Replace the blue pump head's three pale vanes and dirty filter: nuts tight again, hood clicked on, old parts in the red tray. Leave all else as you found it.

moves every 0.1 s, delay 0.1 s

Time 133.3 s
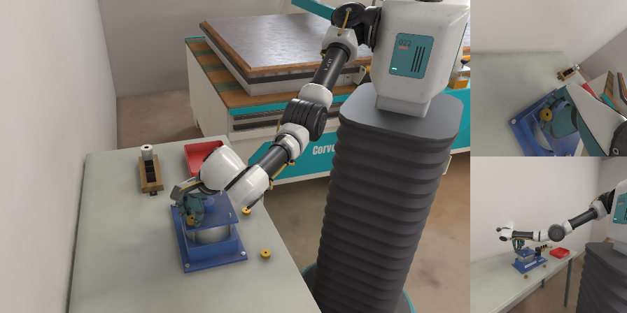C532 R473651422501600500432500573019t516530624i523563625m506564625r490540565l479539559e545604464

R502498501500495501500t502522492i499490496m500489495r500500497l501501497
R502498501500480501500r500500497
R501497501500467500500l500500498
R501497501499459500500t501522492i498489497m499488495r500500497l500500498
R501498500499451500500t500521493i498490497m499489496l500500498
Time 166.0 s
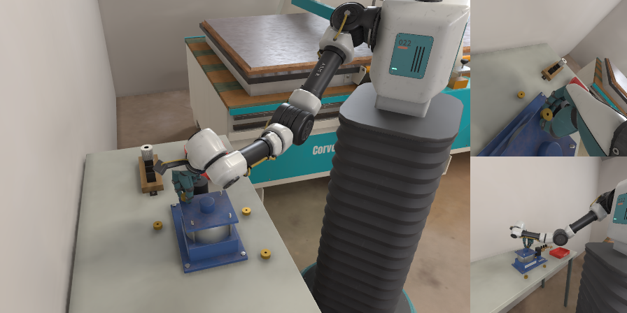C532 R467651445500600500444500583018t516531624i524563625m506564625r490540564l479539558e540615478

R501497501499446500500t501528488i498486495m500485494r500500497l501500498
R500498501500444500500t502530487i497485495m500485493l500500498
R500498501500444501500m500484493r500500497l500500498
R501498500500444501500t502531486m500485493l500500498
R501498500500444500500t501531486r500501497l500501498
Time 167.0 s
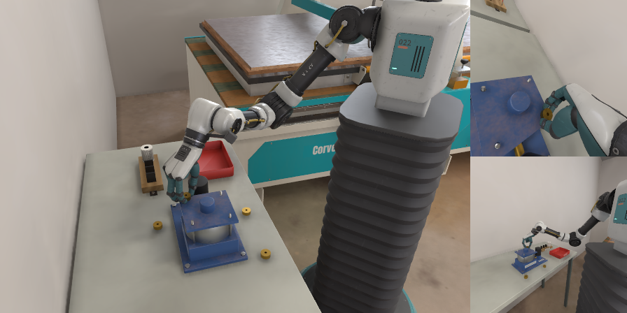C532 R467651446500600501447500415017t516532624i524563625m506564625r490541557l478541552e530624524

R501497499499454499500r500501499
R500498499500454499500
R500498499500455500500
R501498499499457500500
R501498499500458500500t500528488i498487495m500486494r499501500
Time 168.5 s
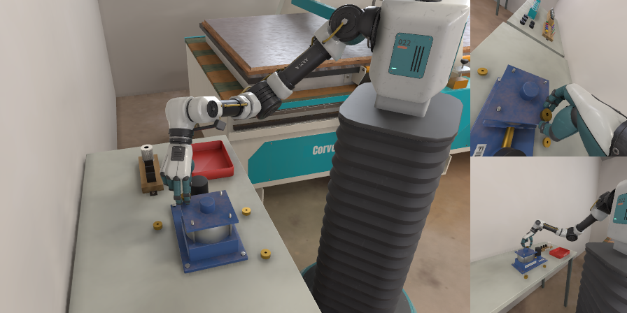C532 R467651446500600500483500401028t516525624i524568625m506568625r490542557l478541551e523618525

R501499499500551500500r500499503l500499503
R502499500500553500500r500500502l500500502
R501499500501554500500i500501500r500500502
R501499500501556500500r500500502l500500502
R501499499501557500500r500500502
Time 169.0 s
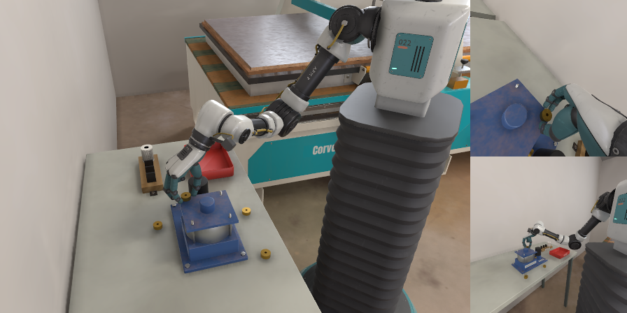C532 R467651446500600499410500456029t515525624i524568625m507568625r490541563l478539556e538630514

R502499499502557499500r500500502l500500502
R502499500502556499500
R502499500501555500500t500504500i500496500m500495500l501500502
R502499500501554500500
R502498500501547499500t500504500i500496500m500495500r500499501
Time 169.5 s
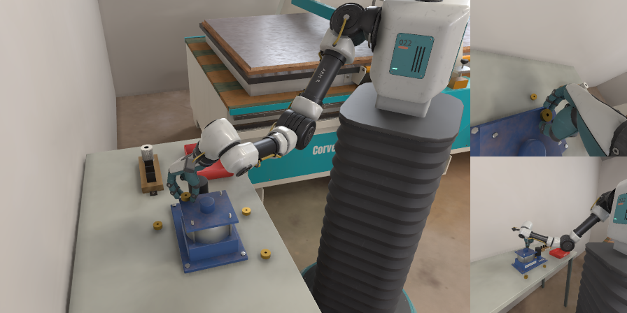C532 R467651445500600499417500556027t515525624i524568625m507567625r490541565l478539559e543623487

R502497501501527499500t500504500i500496500m499500500
R503497501501502500500t500499500i500496500
R502498500500475500500t500502500i499500500m500497499
R502498500500455500500t501514496i499495498m500492497r500501498l500500498
R502498501500447500500t501519494i498492497m500489496r500500497
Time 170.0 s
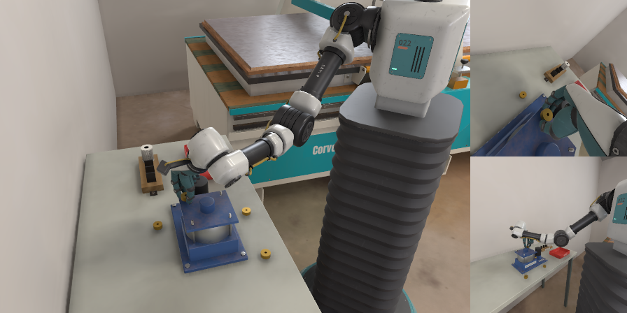C532 R467651445500600500429500570021t515528624i524564625m506565625r490540566l479539560e543622484

R501498501500445500500t501521493i499490497m499489496r500500497l501500497
R501497501500444500500t500523492i498489497m499488495r500500497
R501497501499444500500t500526490i498488496m500487494r500500497l501500497
R501497501499444500500t501529488i498486495m500485493r500500497
R501497501499444500500t501530487r500500497l500500498
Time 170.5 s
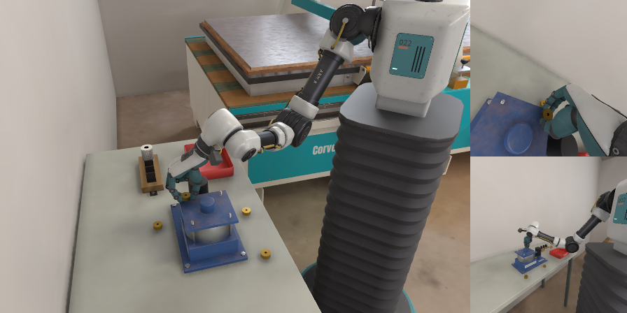C532 R467651445501600501401501485017t517531624i523562625m506563625r490540562l479539556e542630505

R501497500499445500500r500500497l500500498
R500497500499446500500t500530487l500500498
R500497500499449500500
R500497500499453500500r499501498l500501498
R500497500499454499500
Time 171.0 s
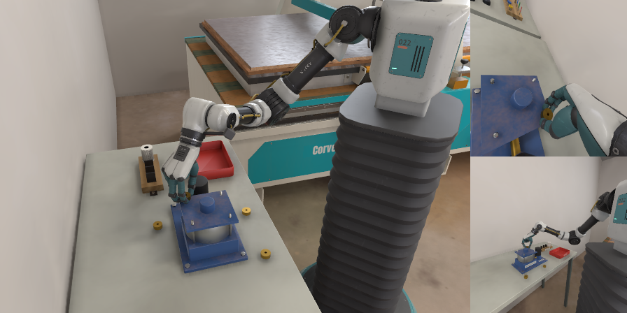C532 R467651446500600501460501409016t517531624i524562625m506563625r491540558l479539553e527622525

R500497499500454499500
R500497499500454499500r500502499l500501499
R500497499500456499500
R500498499499458499500
R501497499499468499500t499515495i499493498m500492497
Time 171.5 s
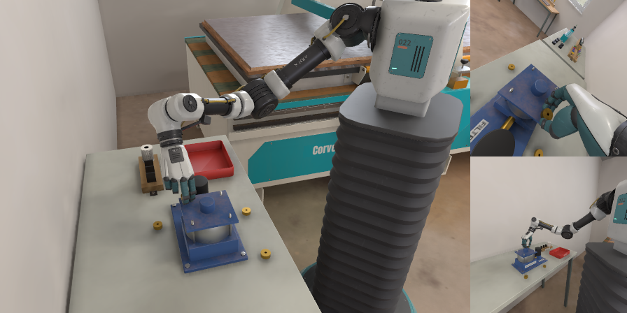C532 R467651446499600501542501409016t517531624i524562625m506563625r490542556l478541551e518611512

R502497499500485499500t499500500i500499500m500499500r500499500
R501497499501507500500t500498500i500502500m500502500
R501498500500527500500t500497500i500504500m500504500
R502498501500539500500t499497500i500505500m500505500
R502497501500544499500m500503500
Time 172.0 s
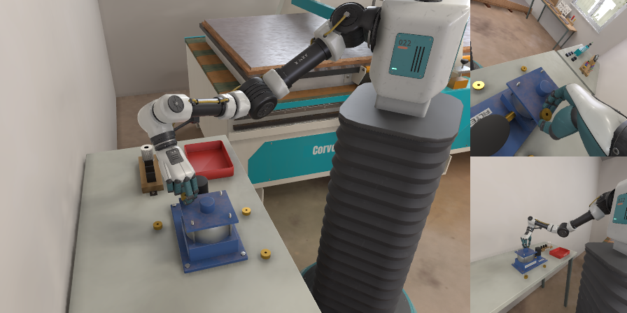C532 R466651445499600500551501414023t518528624i525565625m506565625r490541556l478541551e517609509

R502497500499546500500t499498500i500501500r500500501l500499501
R502498499499547500500t499499500i499500500r500498503
R503498499500547500500t499499500i499500500r500499506l501498505
R502499499500547500500t499499500i499501500r500500504l501499504
R501499499500549500500t499500500i500501500r500500503
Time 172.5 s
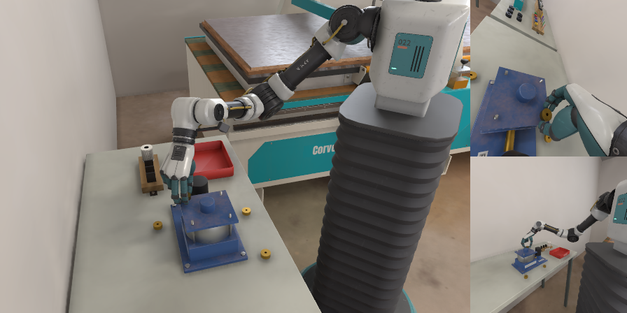C532 R467651446500600500469500405028t516525624i524568625m506568625r490540559l478540553e525620526

R501499500500552500500t499500500r500501504l500500502
R501499500501555500500
R501499500501556500500r500500502l500500502
R502499499501557500500r500500502l500500502
R502499499501556499500
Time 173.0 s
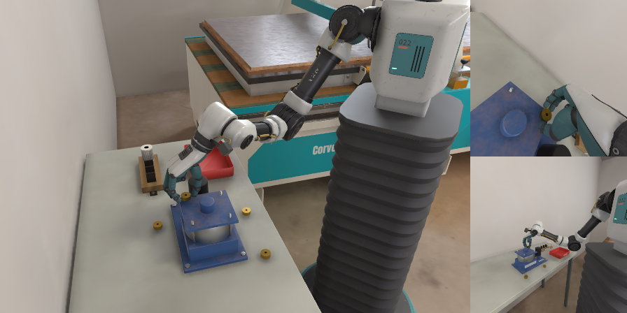C532 R467651446500600499404500473029t515525624i524569625m506568625r490541565l478539557e541630509

R502499499501556499500l500500502
R501499500502555499500
R502499500502555499500
R502497500501551500500t500505500i500496500m500495500
R502497500501531500500
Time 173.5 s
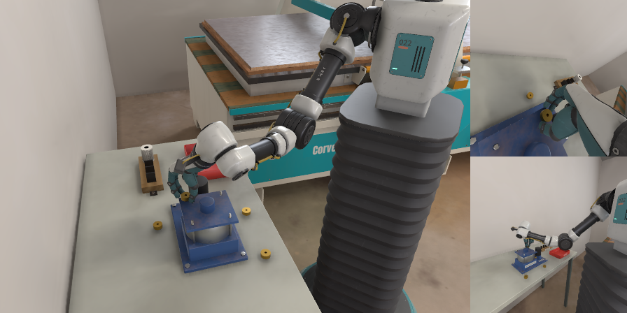C532 R467651445500600499427501569029t515525624i524569625m506568625r490541566l478539560e542620483

Rt500505500i500495500m500495500
Rt500499500i500495500m500501500
Rt499500500i500498500m500499500
Rt501513496i499496498m500493497r500500498l501500499
Rt502524492i498492497m499488495r500500497l501500497
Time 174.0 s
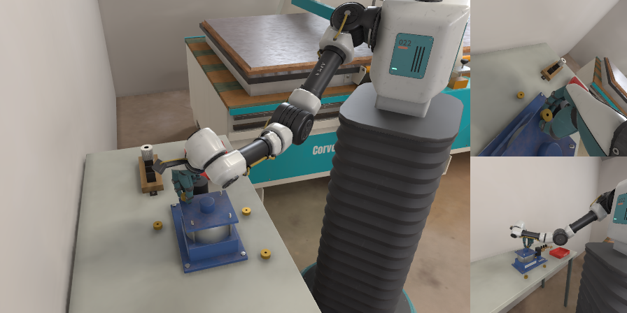C532 R467651445500600500448500586022t515527625i524563626m506565626r490541566l478539560e539614477

R502498500500496500500i498491497
R502498500500478500500t502522492r500500497l501500497
R502498501500459500500i499490497m500489496r500500497
R502497501499449500500t501523492i499489496m500488495l500500498
R501498501499446500500t500526490i498487495m500487494r500500497l500500498
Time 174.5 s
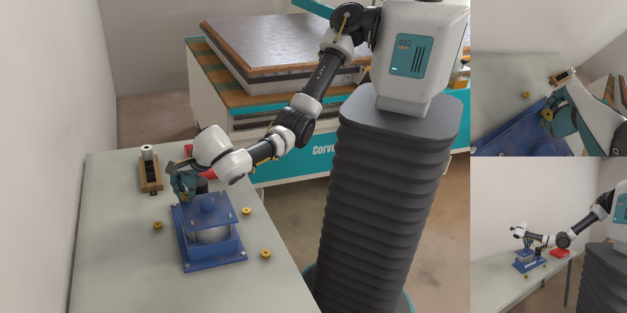C532 R467651445501600500424500565017t517531624i523563625m505564625r490540562l479539556e542621484

R501498501500444501500t500529488i498486495m500485494l500500498
R501498501500444501500t500530487i498486495m500485493r500500497l500501498
R501498500500444500500l500501498
R500498500499445500500r499501498
R501498500499446500500
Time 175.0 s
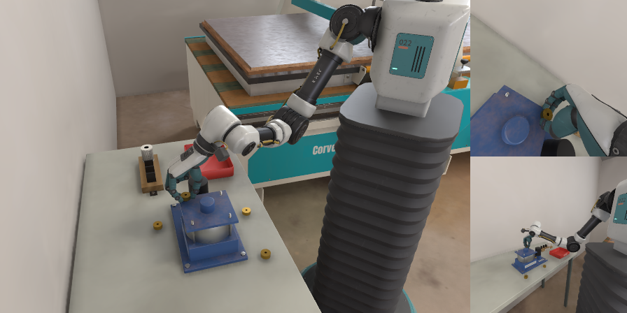C532 R467651445500600501405500468017t516531624i524562625m506564625r491540558l479540553e541630509

R501498500499447499500l500501499
R501498500500449499500r500501499
R500497500499452499500
R500498499499453499500
R500498500499454499500r500502499
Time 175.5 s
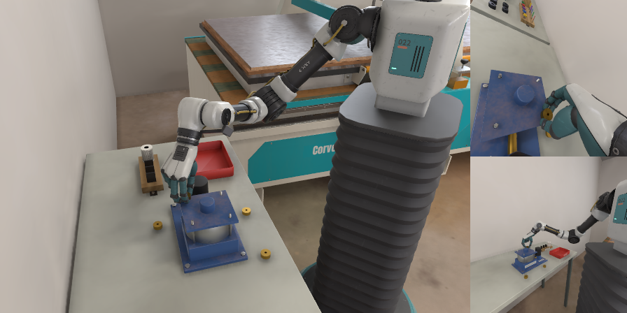C532 R467651446500600501473501404017t516531624i524562625m506564625r490542557l478541551e525620526

R500498500500455499500
R500498500500456499500
R501498499500457500500
R501497499500465500500
R502495499500481499500
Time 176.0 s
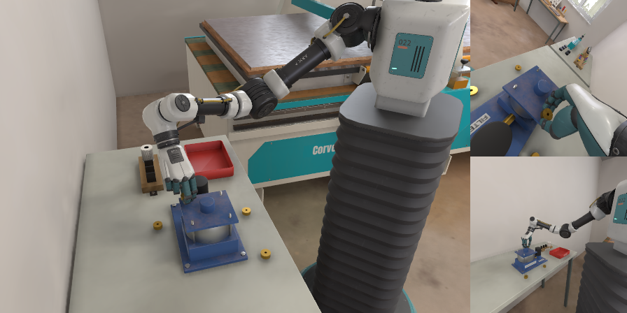C532 R467651446499600500553501415017t516531624i524562625m506564625r490543556l478541551e517609508

R502492499
R502490500
R502490500500500500500
Rt500529488i498487496m499485494l500501500
Rt499521493i498492498m500489496
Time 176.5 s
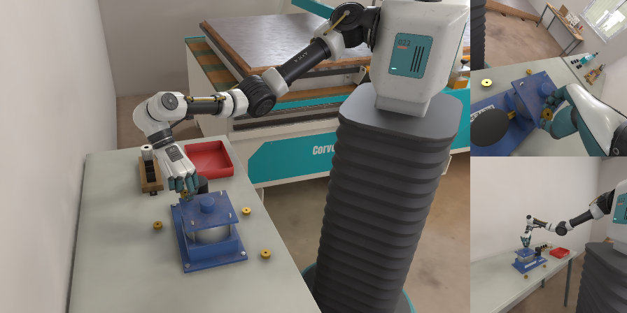C532 R467649445500600500567500426017t516531624i524562624m506564625r490543556l478541551e516604502

hold
R502497501i498491497m500488495
hold
hold
hold
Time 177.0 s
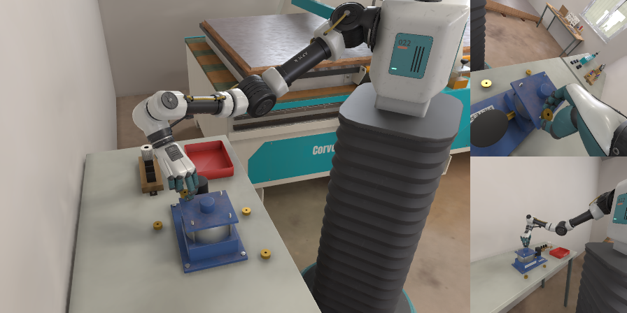C532 R467648445500600500567500426018t514531624i524562625m507565626r490543556l478542551e516604502

R502495500
R501492501500501500500t502522492
R495492506500507500500
R488495513500514500500
R480500520500522500500
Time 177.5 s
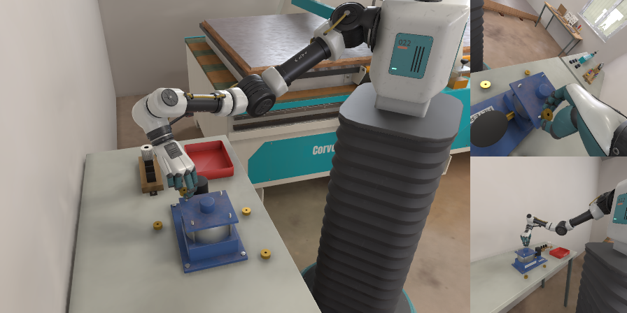C532 R466646446500600500564500423017t514531624i524562625m507565626r490544556l478542551e515604503

R474507525500529500500
R472519526500535500500t503521492
R474530524500538501500t503523492m499487494
R476538523500540501500t504526490i498489496m499485493
R476541522500541501500t504529488i498487495m499484492
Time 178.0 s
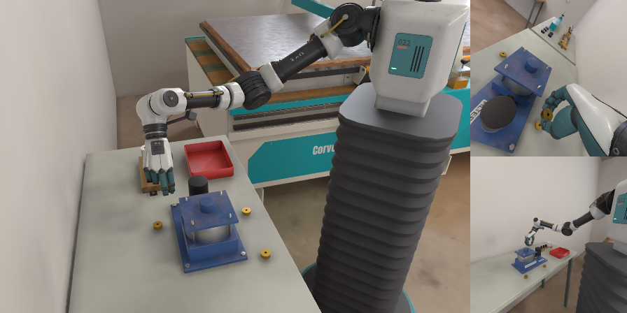C532 R452655458501600501513500401017t515531624i524562625m506564625r490544556l478542551e514607521

R477541521500541501500t503531487
R480540519500538501500m499484493
R486534514500531501500
R493526508500522501500
R498519503500513501500
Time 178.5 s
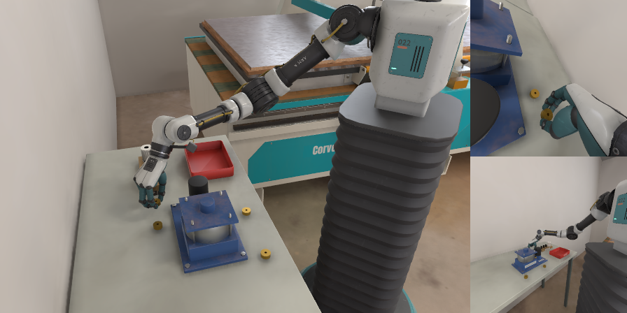C532 R440676468501600500446500416017t515531624i524562625m506564625r490544556l478542551e521615527

R501513500
R502506500t502527489i498488496m500485494
Rt501521492i498492497m500488495
hold
hold
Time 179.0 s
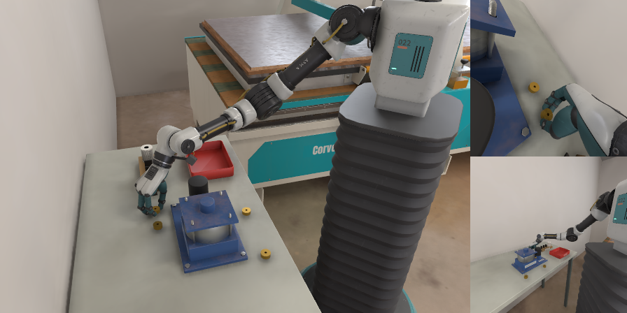C532 R439683469500600499437500422017t515531624i524562625m506564625r490544556l478542551e523618524

Rt500511497i499495499m500494498
Rt500500501i501500500m500499500
R501498500500501500500t500498500i501502500m500502500
R501498500t500497500i500504500m500504500
Rt500494499i500507500m500507500r500499502l500499501
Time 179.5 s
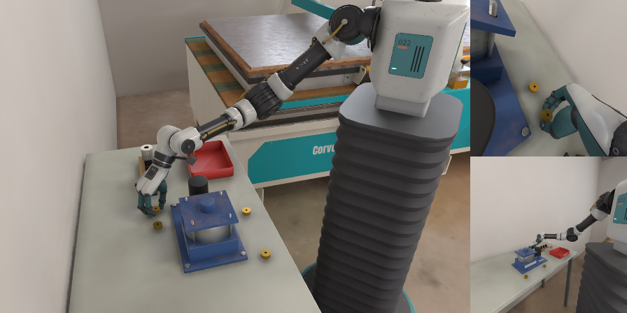C532 R439683469500600500437500423021t515529625i524563625m506565626r490544556l478542551e523618524

Rr500498505l501498505
Rt500497500i500503500m500502500r500499504l500499503
R502492500r500497504l501498505
R502483500r500498504l501499504
R504477498500499501500
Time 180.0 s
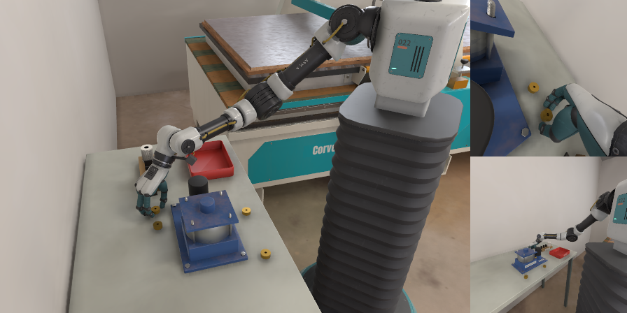C532 R439682469501600499436500423032t515523624i524570625m506571626r490541561l478540555e523618525

R509476495500498500500t500498500i499502500m500501500r500500502l500500502
R515472490500497500500t500492500i499508500m500507500r500500502
R521465485500496500500l500500501
R528460480500496500500r500500502
R532458477500495500500
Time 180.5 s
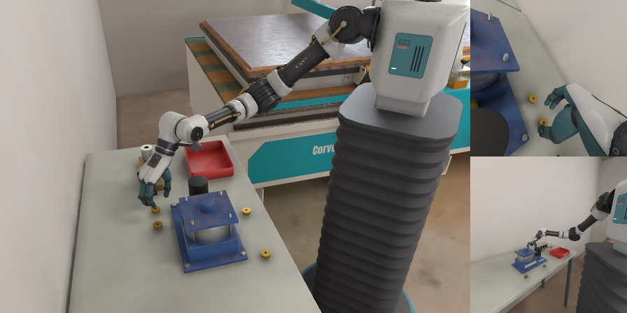C532 R444668465500600500440499420044t515517624i523576625m506576626r490540565l478539559e523617532

R535458475500495499500
R536460473500495499500
R538465471500494499500
R541471469500494500500
R540482470500495500500
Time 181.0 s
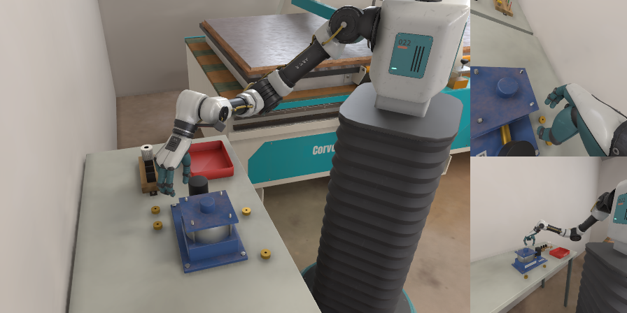C532 R463647451500600500448500415048t515515624i523578625m506578626r490540566l479539559e524618532

R538492471500496500500
R532500477501496500500
R523503483
R514507490500498499500
R506512496
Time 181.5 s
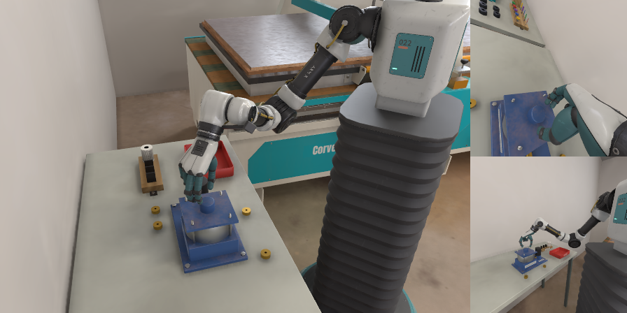C532 R481644438499600500454500411048t515515624i523578625m506578626r490540566l479539559e535628518

R502515500
R501515501t500502500i500499500m500498500
R501510500t500512500i500489500m500488500
R501504500t500512500m500488500
Rt500511500i500489500m500492500
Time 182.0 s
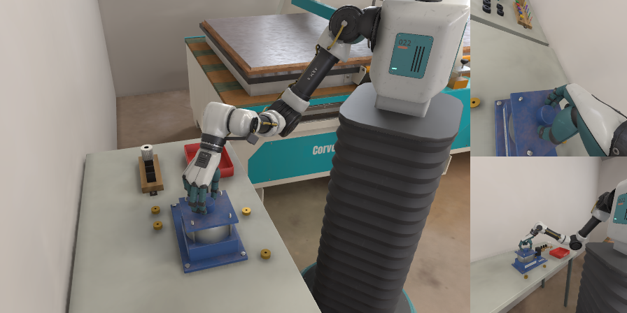C532 R482651437500600500455500411041t515519624i523575625m506574626r490540566l479539559e538630518

Rt500506499i500499500m500497498r500501499
Rt502519495i499494498m500491496r500500498l500500498
Rt503531489i498487496m500485493r500500497l501500497
Rt503532488i498485495m500484493r500500497
R501496500t503534488i498483495m499481493r500500497l501501497
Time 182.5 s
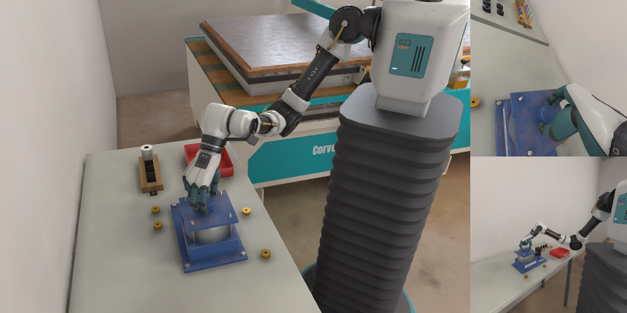C532 R482652437500600500455500411032t516524624i524570625m506570625r490540564l479539557e538630518

R501491500t503533488r500500497
R501486499r500500497l500500498
R502482499r500500497l500500498
R502482500
R501482500r500501498l500501498
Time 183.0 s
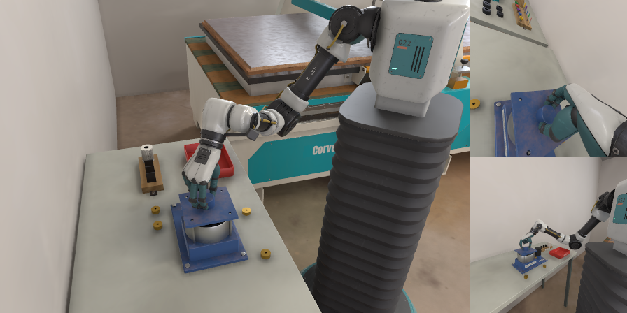C532 R482647437500600500455500411031t515524624i523570625m505570626r491540559l479540554e537629518

R503483495
R507484485
R511487473r499501498l500501499
R514490464
R517494455
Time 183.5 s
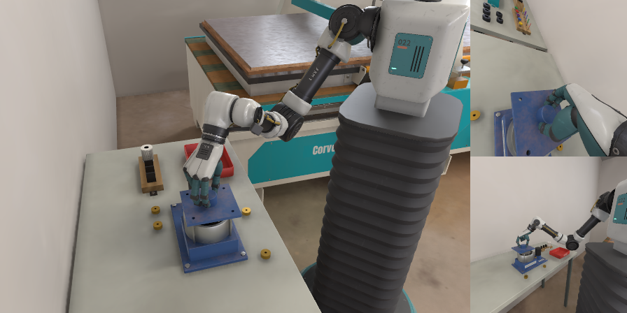C532 R484641429501600500455500411031t515524624i523570625m505570626r490541557l478541552e538628508

R520498448r500502499l500500499
R520506449
R518516455
R514530465
R511543472
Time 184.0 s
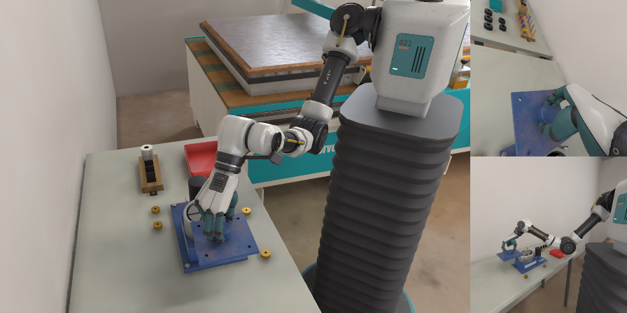C532 R494646403501600501455501411031t516524624i523570625m505570626r490543556l478542551e552625482

R509552477
R509554479
R507547482t502534487
R506536487
R504524493
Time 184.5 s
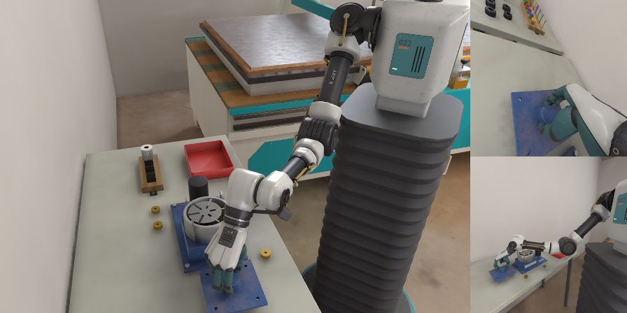C532 R498673391501600501455501411031t515524624i523570625m505570626r490543556l478542551e558623475

R502515498
R500507501
hold
hold
hold
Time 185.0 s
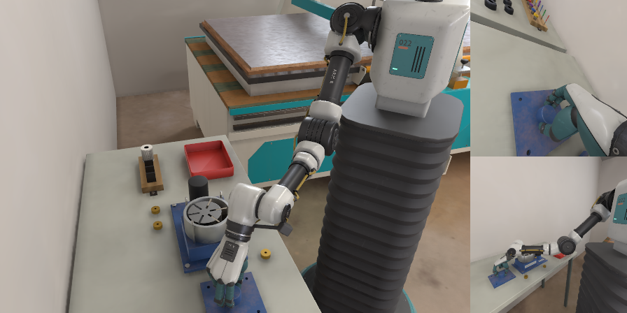C532 R498680390500600500455500411031t515524624i523570625m505570626r490543556l478542551e558622474

Rt502532489m500483494
R501498500t500516496i499492498m501491497
R501498500500501500500t500499500i500501500m500501500
Rt500498500i500503500m500502500
R502498501t500497500i500504500m499504500
Rt500492499i500509500m500508499r500498502l500499502
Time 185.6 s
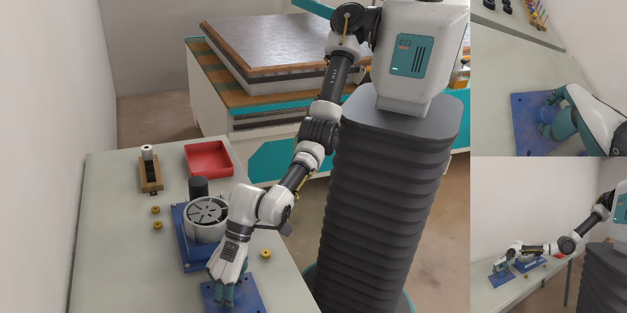C532 R498680390500600500454500411036t515521625i524572625m505572626r490543556l478542551e557621473

Ri500506500r500499504l500499503
Rt500496500i500503500m501504500r500497505l501498506
Rr500499506l500500504
R501497500l500500502
R501491501t500501500r500500504l500500502
